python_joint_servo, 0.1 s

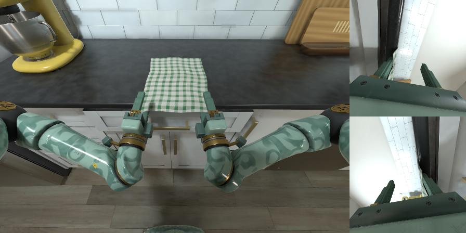R joints 88 31 -118 133 11 -134 63, 504 -98 196, 99 9 12, 12 -1 -99, 72. L joints 89 32 -119 133 13 -135 65, 505 102 196, 99 -9 12, -12 1 99, 72. Torso joints 226. Base. Head 0 50. Camera 193 0 504, 64 0 -77, 0 -100 0
right.servo_j([1.528, 0.548, -2.060, 2.314, 0.192, -2.337, 1.098])
right.gripper.move(0.072)
left.servo_j([1.556, 0.550, -2.085, 2.320, 0.221, -2.350, 1.143])
left.gripper.move(0.072)
torso.move(0.226)
base.move(0.000, 0.000, 0.000)
head.move(0.000, 0.873)

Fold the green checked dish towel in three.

right.servo_j([1.529, 0.549, -2.058, 2.314, 0.195, -2.334, 1.097])
left.servo_j([1.558, 0.551, -2.084, 2.320, 0.225, -2.345, 1.142])
